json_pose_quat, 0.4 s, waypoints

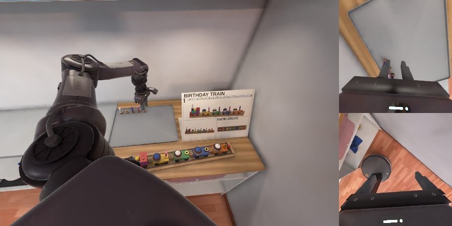R 264 -360 272, 0 0 -100, 0 -100 0, 110. L 446 582 111, 0 -1 -100, -93 -37 1, 30. Base. Head 42 48. Camera 112 54 720, 49 45 -74, 67 -74 0
{"right": {"position": [0.264, -0.360, 0.272], "rotation": [0.000, -1.000, 0.000, 0.002], "gripper": 0.110}, "left": {"position": [0.446, 0.582, 0.111], "rotation": [0.004, 0.828, -0.560, 0.001], "gripper": 0.030}, "base": [0.000, 0.000, 0.000], "head": [0.740, 0.838]}

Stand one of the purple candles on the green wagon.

{"right": {"rotation": [0.001, -1.000, 0.000, 0.002]}, "left": {"position": [0.469, 0.634, 0.082], "rotation": [-0.001, 0.829, -0.560, 0.000]}}
